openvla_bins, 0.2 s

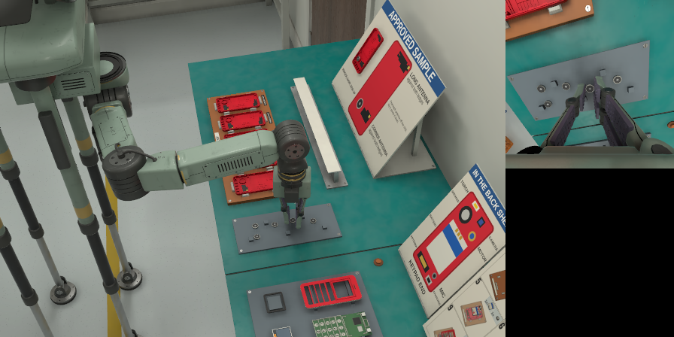R 95 116 1549, 5 71 70, 100 1 -9, 13. Base. Camera 1203, -5 -72 -70

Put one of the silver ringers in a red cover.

109 108 140 132 121 121 20 128 128 128
